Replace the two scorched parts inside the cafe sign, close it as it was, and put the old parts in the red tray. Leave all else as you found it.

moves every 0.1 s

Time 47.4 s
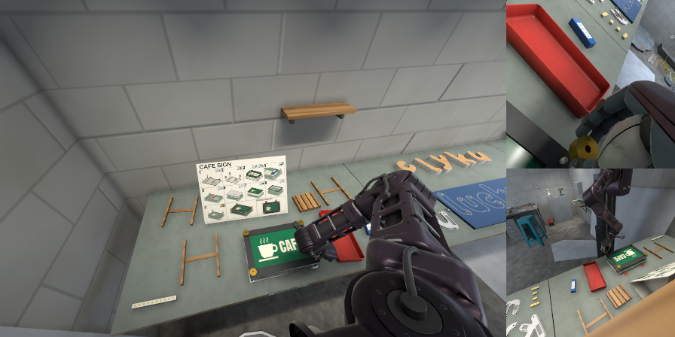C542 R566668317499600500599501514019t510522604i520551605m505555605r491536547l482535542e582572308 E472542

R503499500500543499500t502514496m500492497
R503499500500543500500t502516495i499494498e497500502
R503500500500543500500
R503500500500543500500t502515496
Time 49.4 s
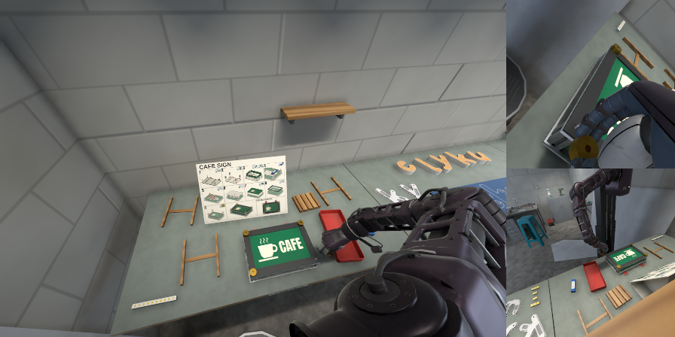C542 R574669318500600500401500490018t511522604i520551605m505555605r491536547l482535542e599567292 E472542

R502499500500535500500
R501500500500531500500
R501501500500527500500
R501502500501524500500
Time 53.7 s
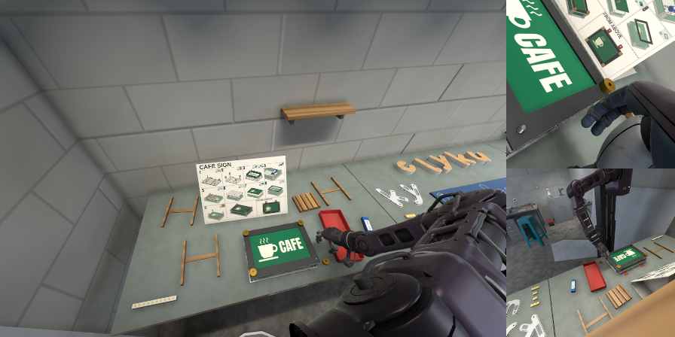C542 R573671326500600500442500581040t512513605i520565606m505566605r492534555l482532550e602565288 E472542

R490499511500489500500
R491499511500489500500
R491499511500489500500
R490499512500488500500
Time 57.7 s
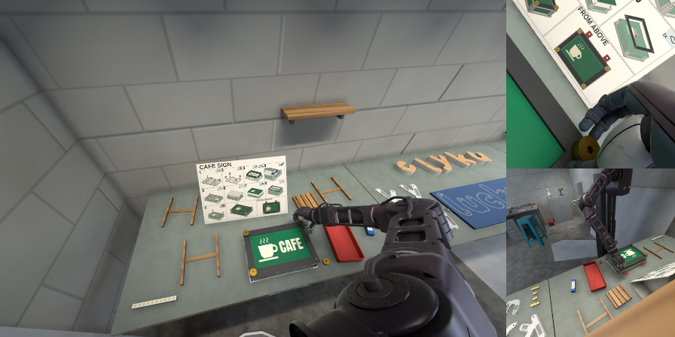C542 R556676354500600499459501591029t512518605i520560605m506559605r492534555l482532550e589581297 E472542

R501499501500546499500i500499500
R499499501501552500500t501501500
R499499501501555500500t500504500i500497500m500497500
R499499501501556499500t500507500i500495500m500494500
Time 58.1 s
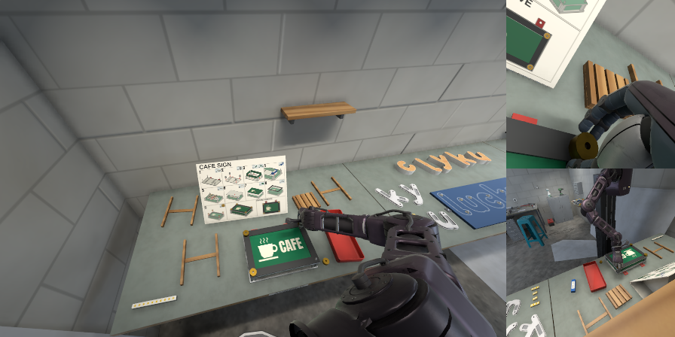C542 R556676354499600499534501594025t512521605i520558605m506558606r492534555l482532550e588590293 E472542

R499500501501557499500i500495500e471527507
R498500500500544499500t500506500i500495500m500499500
R497499500500526499500t501505499i499498500m500498499
R498500500500495500500t502510497i499496499m499494498r500500498l500501499
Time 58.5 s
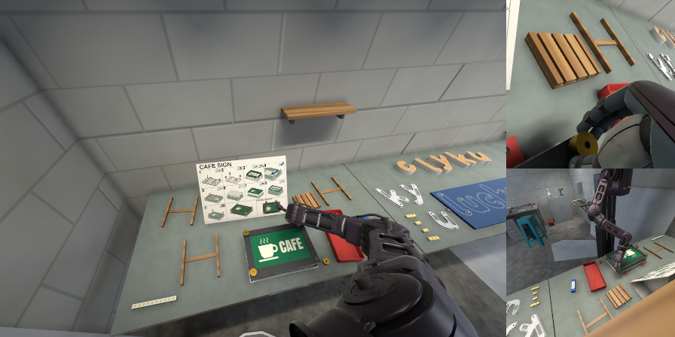C542 R556676354500600500576500565021t511524605i520556606m506558606r492534555l482532550e579598295 E472542

R499500500501464500500t503513496i498494498m499491497l501500498
R499499500501446500500t503511497m500492497r500500497
R499499500500441500500t501510497l501500498
R499499500500440500500t499512496i500495498r500500498l500500498
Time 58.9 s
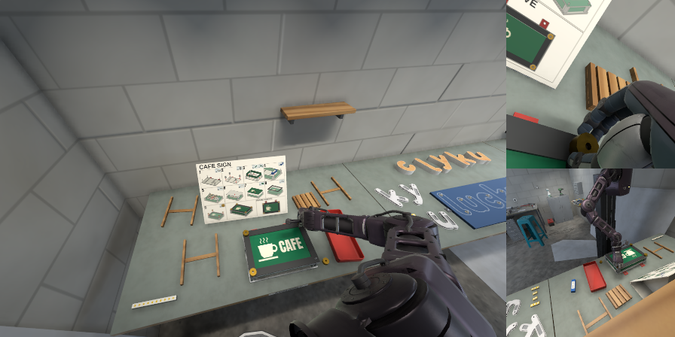C542 R556676355500600500510500600016t514526605i519554605m505555605r492534553l483533547e588590293 E472542

R498499499500441500500t499514495m500494497r500500498l500500498
R498499500500448500500r500500498l500500498
R499499501501459501500i499495499m499492497r500500498
R499498502501463501500r500500498l500501498e484482527
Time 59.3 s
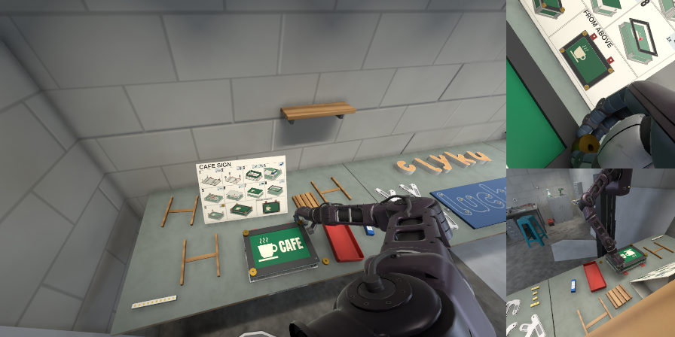C542 R556676354500600500443500582012t514527604i519550604m505555605r492534550l483533545e589581298 E472542

R500498502501458500500r500500498
R500498502500451499500t498513496r500501498
R499498502500445499500m501494498l500501499
R499498502499451499500t498508498i500499500m500497499
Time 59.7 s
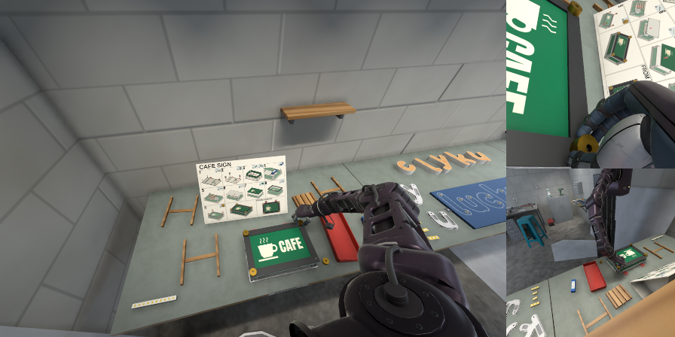C542 R556676354500600501406499533013t515526604i519550604m504554605r492535548l482534544e578581308 E472542

R498498502499468499500t499501500i500499500m500499500r500499501l500500501
R498498502500493500500t499499500i500501500m499502500r500499501l500499501
R498499502500521500500t498497500i500503500m500504500
R499499502500541500500t498498499m500505500
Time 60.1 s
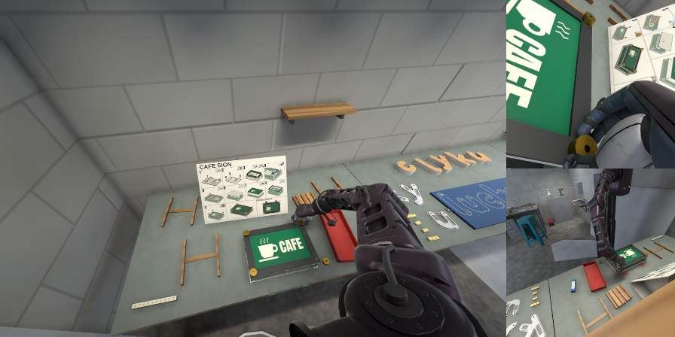C542 R556676354500600500404500528022t516521605i520553605m504557605r492534549l482533544e575583309 E472542

R499499501501550500500t498500499m500502500
R499499500500550500500
R498499499500542499500t499503499
R498499499500533499500
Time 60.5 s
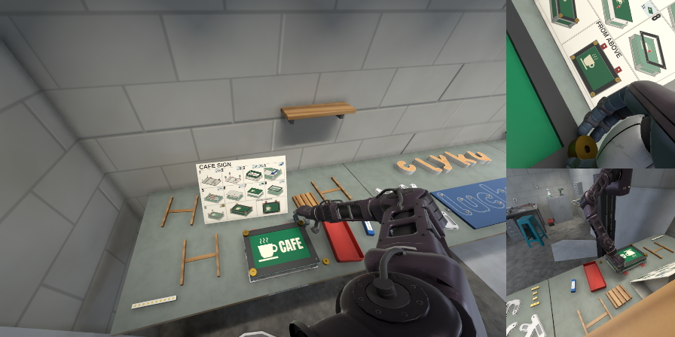C542 R556676354500600500437500577024t514520604i520554605m504558605r492534549l482533544e587578302 E472542

R499499499500528500500t500503499
R500499500500530500500
R500499501501539499500
R500499502501548499500t500500501e496521490
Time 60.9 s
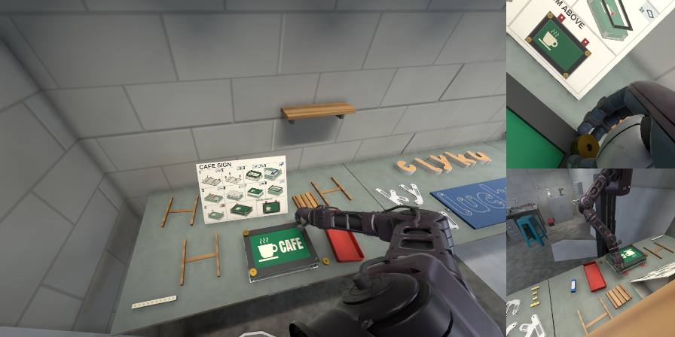C542 R556676354500600499488501599022t514522603i520555605m504558605r492534549l482533544e590585293 E472542

R500499501501553500500
R499499501501554500500t498502501i500501500m501500500r500500507l500500506
R500500500500554499500t498504500
R500500499500548499500t499505500r500500505l500500505e472523507
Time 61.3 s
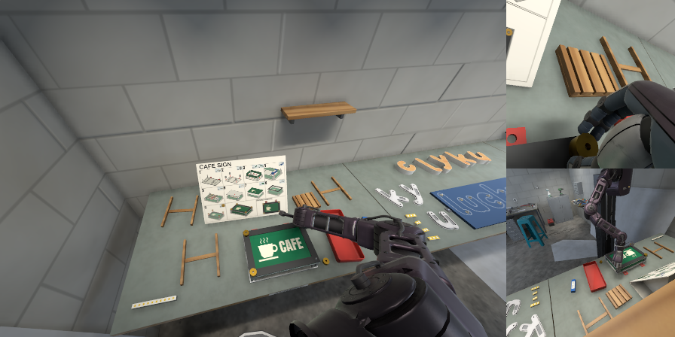C542 R556676354499600500561501579022t512523605i520556605m505559605r492534555l482533549e584595293 E472542

R499500499500533499500t500504499i500499500m500498499
R499500500500518499500t501508498i499495499m500495499r500500498l500500499
Rt502513496i499492498m500492497l500500498
Rt502510497i499493498m500494498r500500497l501500498
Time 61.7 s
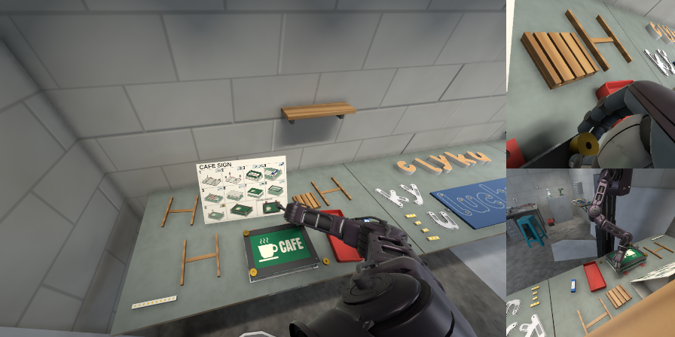C542 R556676354500600500578500562019t512525604i520555605m505558605r492534554l482533549e578600294 E472542

Rt502509498i499495499l501500498
Rr500500498l501500498
Rr500500498
R499499499r500500498l500500498e501491509
Re501484515
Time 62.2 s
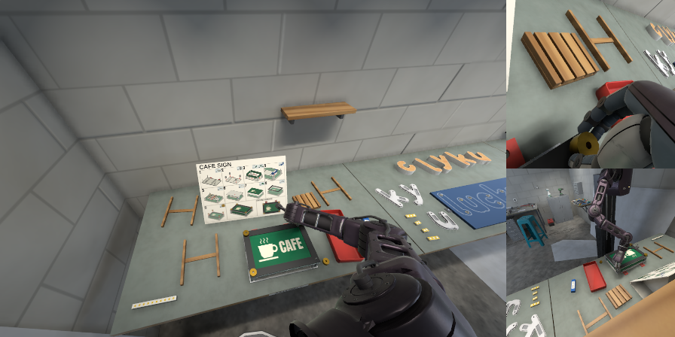C542 R556676354500600500578500562019t513525604i520556605m505558605r492534551l483533546e578598296 E472542

Rr500500498l500500498e500482516
Re498483515
Re497484515
Rr500501498l500501499e496485514
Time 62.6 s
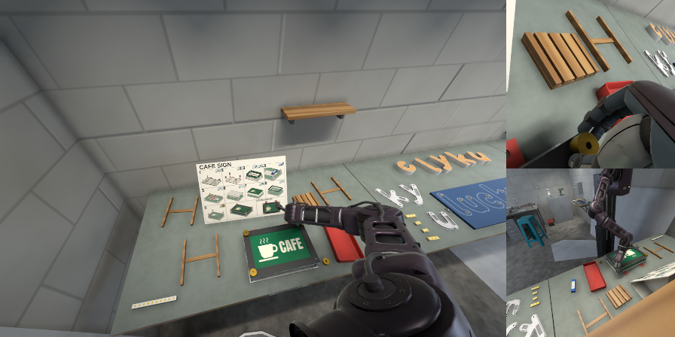C542 R556676354500600500578500562019t513525604i520556605m505558605r492533549l482533545e577591302 E472542

Re495485514
Re494485514
Re493486513
Rr499501499l500501499e492486513
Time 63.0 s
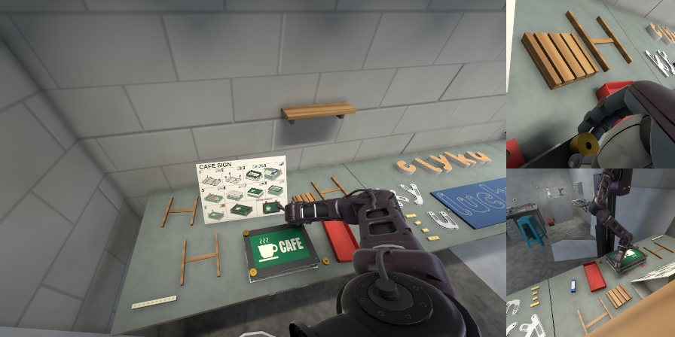C542 R556676354500600500578500562019t513525605i520556605m505558605r492534548l482534544e575585308 E472542

Re491487513
Re490487512
Re488487512
Re487487512
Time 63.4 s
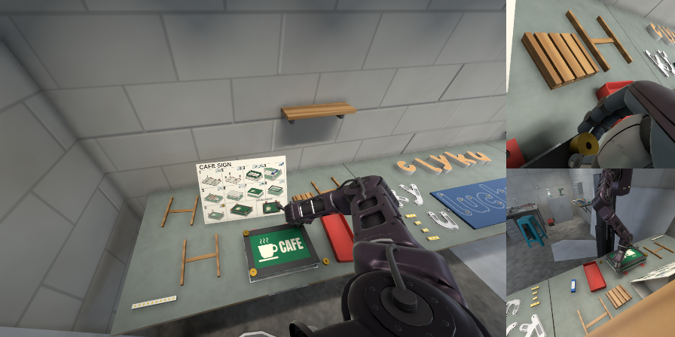C542 R556676354500600500578500562019t513525605i520555605m505558605r491535547l482535543e570579313 E472542

Re486487512
Re489490509
R500499499t502511496i499494498r500501500
Rt502508498i499495499m500495499
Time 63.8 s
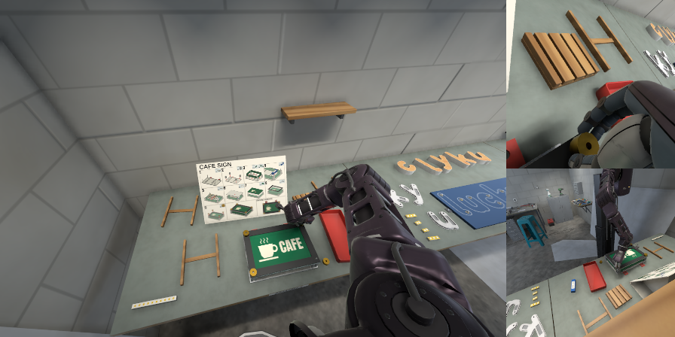C542 R556676354500600500578500562019t513525604i520555605m505558605r491535547l482535543e566575317 E472542

hold
Rt501509498
R499499498500499500500m500496499
R499500498500482500500e514501493
R499500498500460500500e532502482
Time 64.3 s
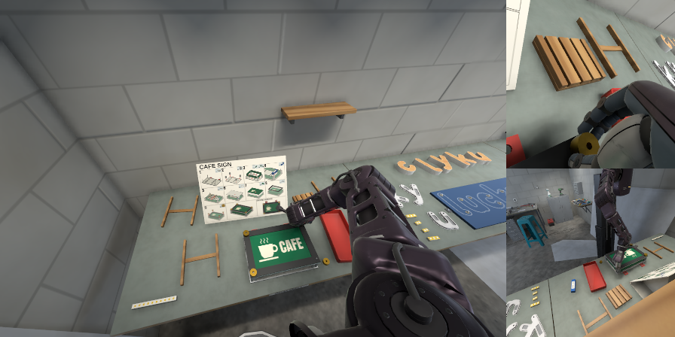C542 R556676354500600500572500569019t513525604i520555605m505558605r491536547l482535543e569575315 E472542

R500499498500447500500e540501476
R501499499501444500500t501510497i500494498m500494498
R500499500501444500500t500512496
R499498500501447500500t499511496
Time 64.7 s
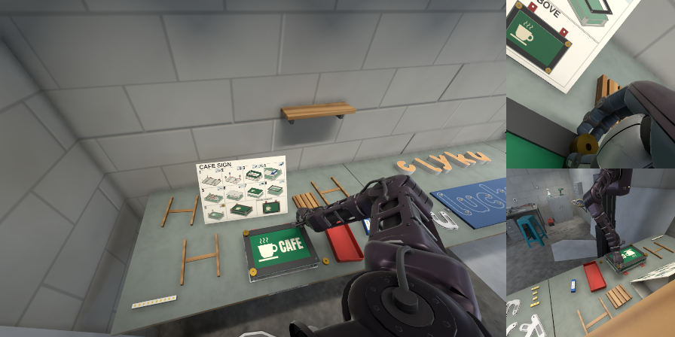C542 R556676354500600500502500600018t515524605i520554605m505556605r491536547l482535543e582575308 E472542

R500499499500461500500t499505499i499499500m500499500
R501499500500478500500t499500500i499502501m500501500
R499499501500505500500t500497500i499504500m500504500
R499499501500531500500t499497500i500504500m500504500
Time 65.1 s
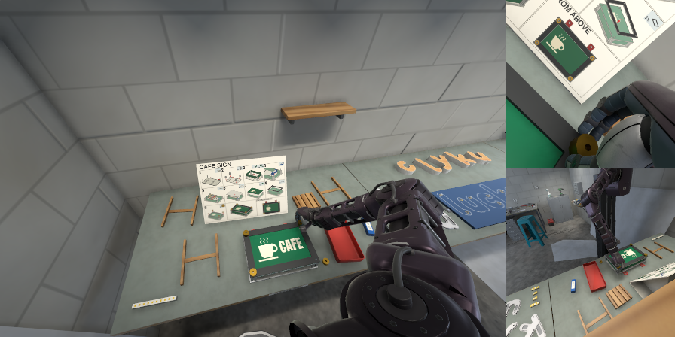C542 R556676354500600500477500597023t515522605i519556605m505559605r491536547l482535543e585575305 E472542

R499499501500548500500m500503500
R500500499500555500500m500499500e481504513
R499500499500558500500m500499500
R499499499499558499500t500499500r500500501l500500501
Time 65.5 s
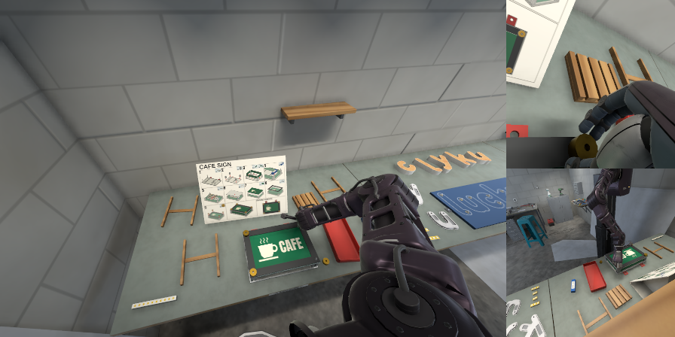C542 R556676354499600501553500585026t514520605i520558605m505559605r491536547l482535543e578577310 E472542

R499500499499558499500t499499500i500501500r500497503l501498502e469513513
R499500499500559500500r500498505l500499503
R499499499500559500500r500499503l501498504
R500500498499558499500t499504500i500497500m500496500r500500506l500499505
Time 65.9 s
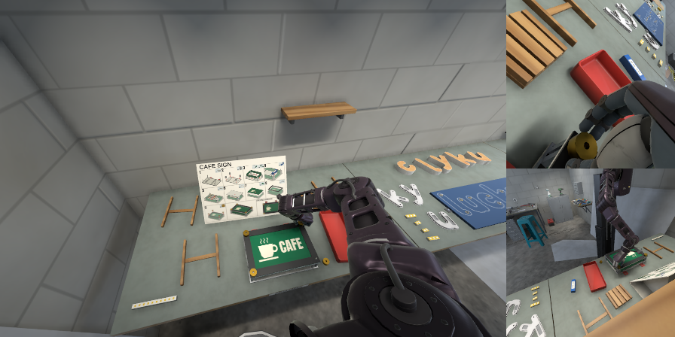C542 R557676354499600500596501527027t513520605i520559605m505559605r492534551l482534546e566583314 E472542

R499500498499558499500t499505500i500496500m500495500e460512509
R499500497500557499500t499505500i500496500m500495500e454508510
R498498500501542500500t500499500m500495500
R498498501501523500500t501499500i500501500m500495500e478507501
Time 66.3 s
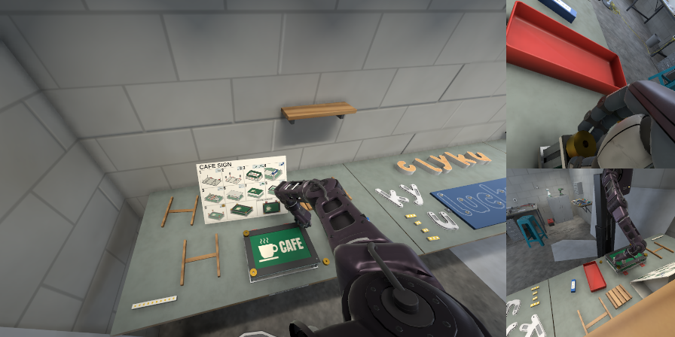C542 R557676354500600500586500449022t512522605i520557606m505556606r492534556l482533550e550587317 E472542

R499499500500492500500t501505498i500497499m500497498
R499499500500464500500t501512497i499494498m500495497r500500498l500500499
R499499499500448500500t501517495i499491498m500492496l501500498
R500499499500443500500t501515496r500500497
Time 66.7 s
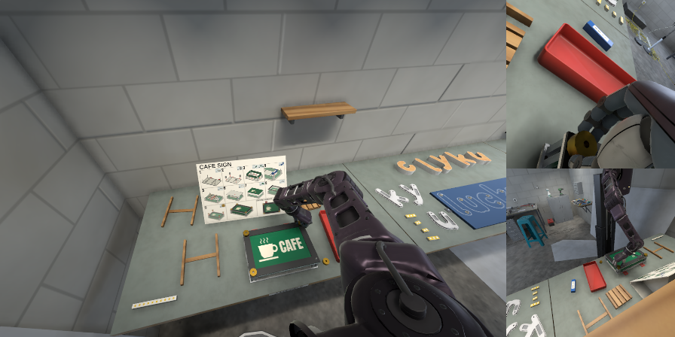C542 R557676354500600500599500487019t513524604i520556605m505555605r492534554l482533549e555582318 E472542

R499499499500442500500l501501498e537488492
R499499499500442501500i499493498r500500498l501500498e541495486
R499499500500443501500r500500498
R499498500501444500500r500500498l500500498
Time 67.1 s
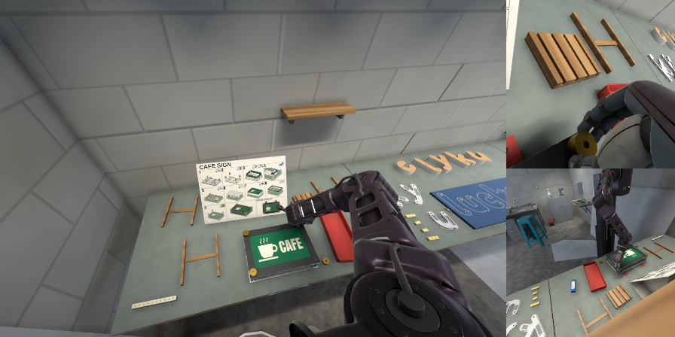C542 R556676354500600500568500573019t512524604i520555605m505555605r492533552l483533546e570578314 E472542

R498499500501443500500
R498499500500443500500r500500498l500500498
R498498500500445500500
R497498500501448501500t502514496i499494498m500493497r500500498l500500499
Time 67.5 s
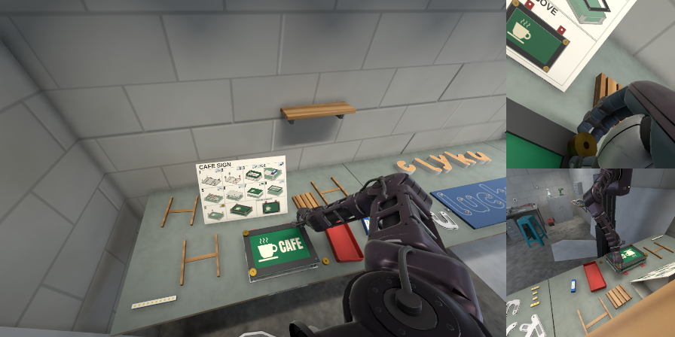C542 R556676354500600500494500600019t512524604i520555605m505555605r492533550l482533544e581574308 E472542

R498499499500460501500t501506499i500497500m500497499r500501500
R498499499500476500500t501500500i500501500m500501500r500500501l500500501
R497498500500502500500t500498500i500503500m500503500
R497499500500528500500t500497500i500504500m500504500
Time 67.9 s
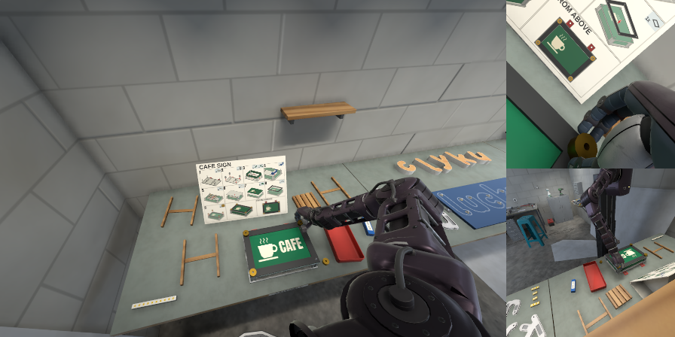C542 R556676354500600500475500597023t512521605i520557605m505557606r492533550l482533545e585574305 E472542

R498499500501546500500i500502500
R500500500500555500500
R501500499499559500500
R501501498499559499500r500500501l500500501
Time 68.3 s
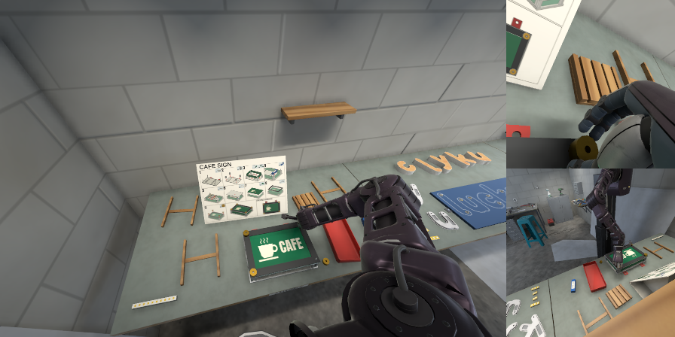C542 R556676355499600500550500586027t512520605i520558605m505560606r492533550l482533545e578577309 E472542

R500501497499559499500e470514513
R500500497499559499500r500500502l500500501
R499499498499560499500t501500500i500501500l500500501e465513512
R499499498499559499500t501503500i500498500m500497500r500501504l500500504
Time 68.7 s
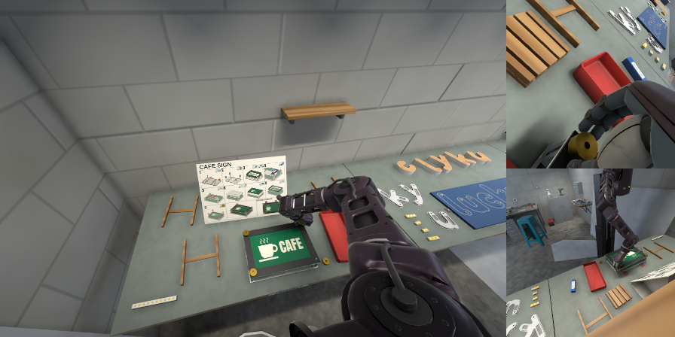C542 R556676354499600500598501520027t512520605i520559605m505560606r492533552l482533547e566582314 E472542

R499499498499559499500t501506500i500495500m500494500e461512509
R500500496499559499500e456510508
R498498499500545499500t500500499i500495500m500494500e461508506
R498498500501526500500t501503499i499499499m500499499
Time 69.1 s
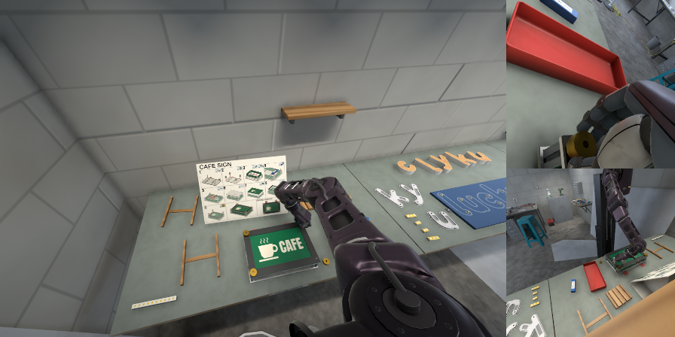C542 R557676354500600500586500450021t512522605i521556606m505556607r492534555l482533550e550586317 E472542

R499498499501512500500t501508498i499495499m500496498
Rt502513497i498493498m500492496r500500497l501500498
Rt502516496i498491498m500491496
Rt502512497i499493498m500492497
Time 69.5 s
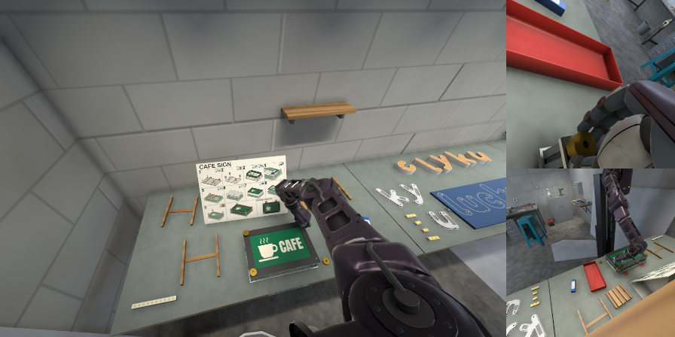C542 R556676354500600500583500444019t512524604i520556606m505555605r492534553l482533548e548588317 E472542

R499499499500499500500t502510497m500493497r500500498l501500498
R499499499500484500500i499493498r500500498
R499499499500463500500t501511497r500500498l500500498
R499498499500449500500t501512497i498492498m499492497r500500498l500500498e526475505
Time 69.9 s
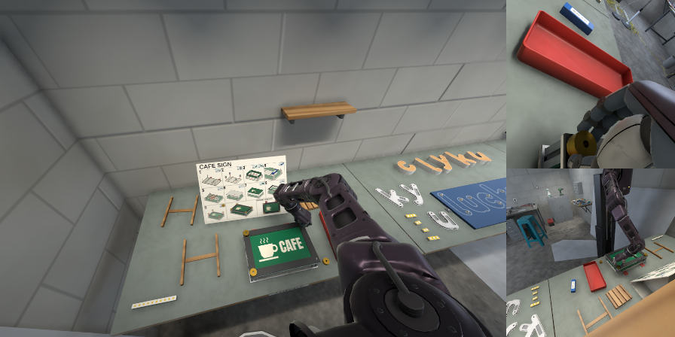C542 R557676354500600500597500476019t513524604i520556606m505555605r492534551l483533546e552584318 E472542

R500499499500445500500t500514496i498491497r499500498e529480500
R499499499500443500500m500491497r499500498l500500498e536489492
R499499499500443500500m500492497r500501498e540495486
R499499500500443500500r500501498l500501499e539497483
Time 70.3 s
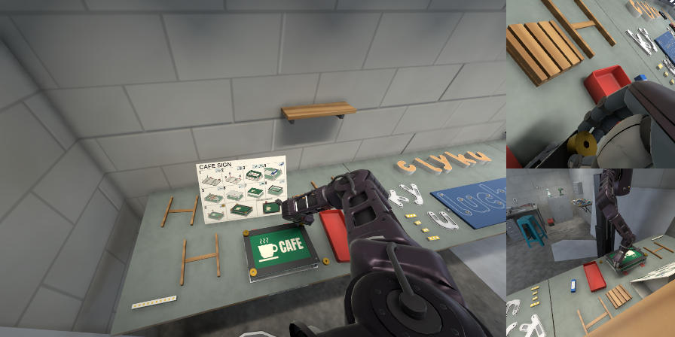C542 R557676354500600500583500556019t513524604i520556605m505555605r492534548l482533544e566578316 E472542

R498498500501443500500l500501499
R498498500501443500500
R498499500500443501500
R498498500500445501500e521491489
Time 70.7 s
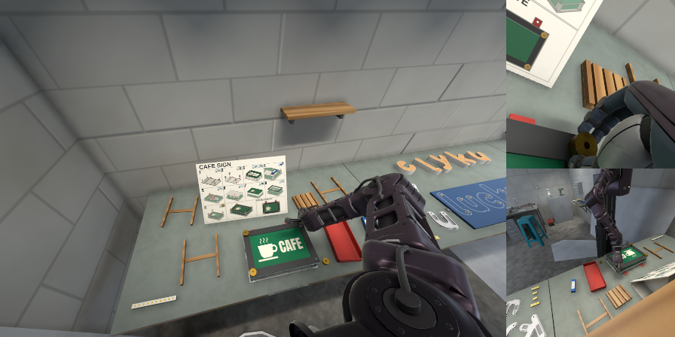C542 R556676354500600500515500599019t512524604i520555605m504555605r492535548l482534543e579575309 E472542

R497498500501447501500t500512497i500494499m501493498r500501499
R498499499501458500500t500506499i500497500m500497499r500501500
R499499499500474499500t501501500i500501500m500501500r500499500
R498499500500500500500t501498500i499503500m499502500r500499500
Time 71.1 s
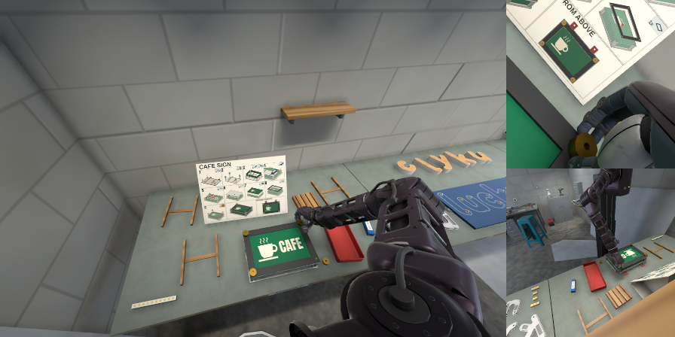C542 R556675354500600500466500594020t512523605i520555605m504555606r492535547l482534543e585574305 E472542

R497499500500526501500t500497500i499504500m500503500
R498499500500545500500i500503500
R500500500500555499500i500501500
R501500499499558499500
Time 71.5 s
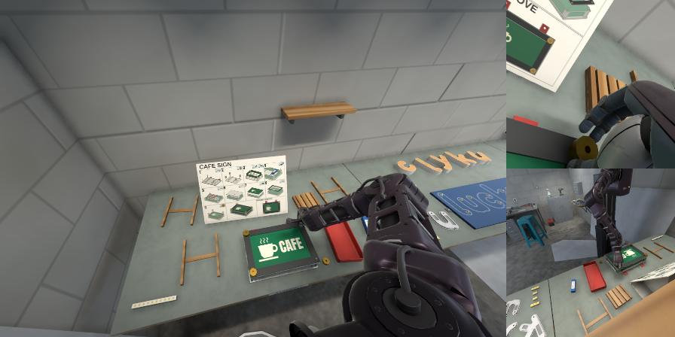C542 R556675355499600501519500598026t512520605i520558605m504558606r492534547l482534543e580575309 E472542

R501500498499558500500m500501500r500500502l500500501
R500500498500559500500r500499505l500499503
R500500498500559499500i500501500m501501500r500500504e467513513
R499500498499559499500r500500502l500499505
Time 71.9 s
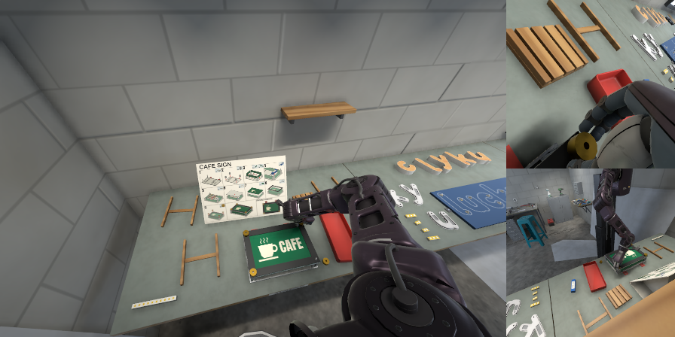C542 R556675355499600501591500542027t512520605i519558605m505559606r492534551l482533546e570580313 E472542

R499499499499559499500t501502500i500499500m501498499r500500504
R500500497499559499500t501506500i500496500m500494499l501500503e462513509
R500500497499558499500e455508510
R498498499500546500500t500503500i500495500m500495500e460507507
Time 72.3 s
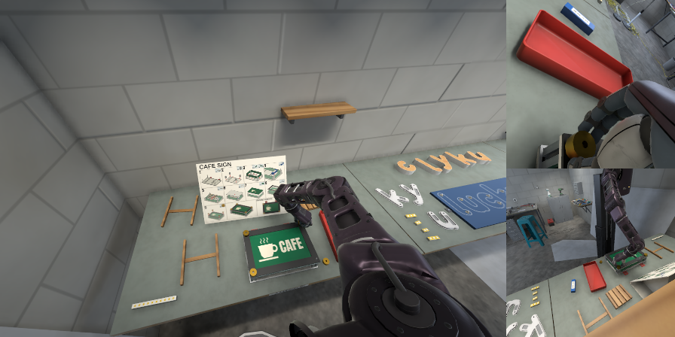C542 R557676354500600499595500468021t512522605i520556605m505555605r492534555l482533549e554585317 E472542

R498498501501528500500i500499500m501500500
R499498500501499500500t502507498i500496499m500497499
R500499499500469499500t502513497i499493498m500493497r500500498l500500498
R500498499500450499500t502516495i499491497m499491496
